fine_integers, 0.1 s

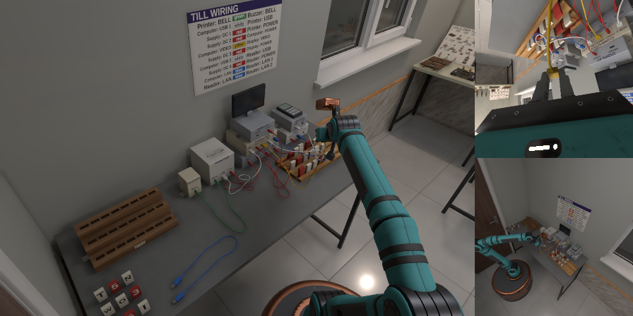R 492 -165 1107, 66 -28 -70, 38 92 -1, 20. Camera -261 519 1807, 71 -29 -64, -38 -93 0
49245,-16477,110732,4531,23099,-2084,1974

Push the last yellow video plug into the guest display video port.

53246,-9005,108581,508,23599,-232,0
